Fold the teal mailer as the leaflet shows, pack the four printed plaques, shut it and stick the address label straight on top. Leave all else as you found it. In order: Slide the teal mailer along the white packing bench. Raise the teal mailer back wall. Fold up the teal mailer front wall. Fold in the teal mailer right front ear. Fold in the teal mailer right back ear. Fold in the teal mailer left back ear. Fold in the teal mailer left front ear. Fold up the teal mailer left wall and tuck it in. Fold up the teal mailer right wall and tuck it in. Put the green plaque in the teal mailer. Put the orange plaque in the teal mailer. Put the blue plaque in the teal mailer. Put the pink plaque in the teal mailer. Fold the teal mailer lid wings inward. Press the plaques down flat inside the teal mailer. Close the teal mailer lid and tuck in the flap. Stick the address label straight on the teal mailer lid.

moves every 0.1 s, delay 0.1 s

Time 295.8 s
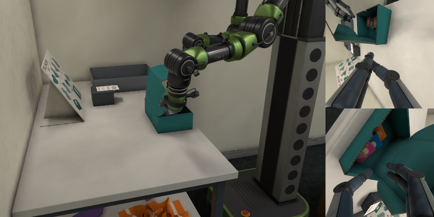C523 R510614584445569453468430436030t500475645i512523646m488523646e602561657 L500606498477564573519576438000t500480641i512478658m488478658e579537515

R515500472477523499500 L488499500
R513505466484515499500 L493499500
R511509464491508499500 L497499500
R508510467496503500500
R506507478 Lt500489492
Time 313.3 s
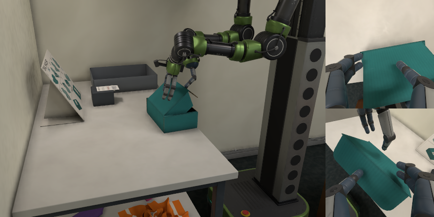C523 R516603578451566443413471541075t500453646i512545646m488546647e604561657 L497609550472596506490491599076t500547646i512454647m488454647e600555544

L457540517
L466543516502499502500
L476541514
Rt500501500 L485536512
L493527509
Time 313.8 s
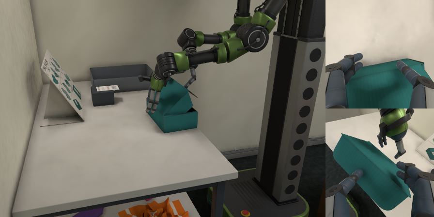C523 R515603578451566443413471541076t500453645i512545646m488546647e604561657 L482626557470595511489486598076t500547646i512454647m488454647e583547543

L498515505
R501500500
hold
hold
Rt500501500 L501499500
hold
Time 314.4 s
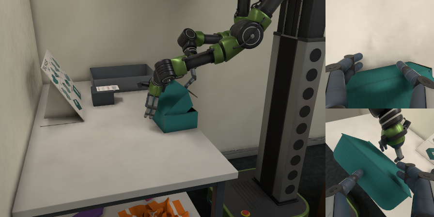C523 R516603578451566443413471541075t500453645i512545646m488546647e604561657 L482630558469595510489486598076t500547646i512454647m488454647e580545544

hold
R500500500 L501498500
hold
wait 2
R497502499500499500500
R494504498500499501500
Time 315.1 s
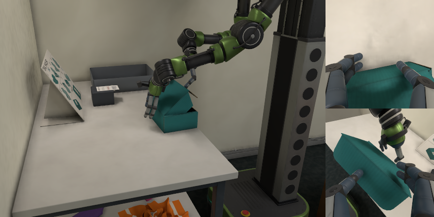C523 R515604578451566443413471541075t500453645i512545646m488546647e604561657 L482630558469595510489486598076t500547646i512454647m488454647e580545544

R490507497
R489510496500499502500t500501500
R488512496500501502500
R489513497498502503500
R491515498497504504500
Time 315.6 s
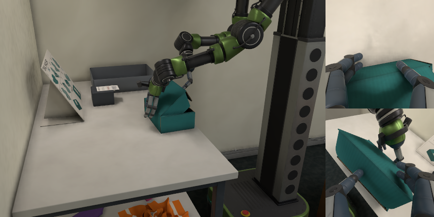C523 R510608577450564442414470541075t500453645i512545646m488546647e600561655 L482630558469595510489486598076t500547646i512454647m488454647e580545544

R493517500495506505500
R498518501494506509500 Lt500501500
R502518502493505512500
R507517503493504514500t500502501
R510516504493503514500m500499500
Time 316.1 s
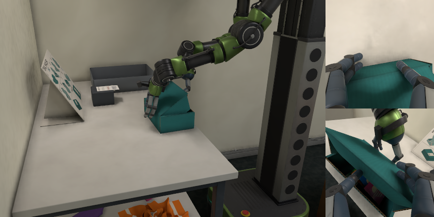C523 R509615577439552441421463549076t500453645i512545646m488546647e605561657 L482630558469595510489486598076t500547646i512454647m488454647e580545544

R511514504494503513500
R510511504495503511500
R508507504t500502500m500497500
Rt500503500i500497500m500497500
Rt500507499i500494500m500493500
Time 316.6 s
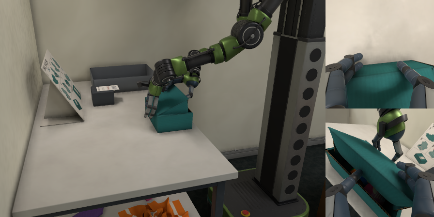C523 R512618578431539440428456554077t500453646i512545646m488549647e610560661 L482630558469595510489486598077t500548646i512454647m488454647e580545544

Rt500512499i500491500m500489500 Lt500499500
Rt500512499i500492500m500488500
Rt500509500m500489500
Rt500503500i500499500m500491500 Lm500500499
Rt500501500i500502500m500493500
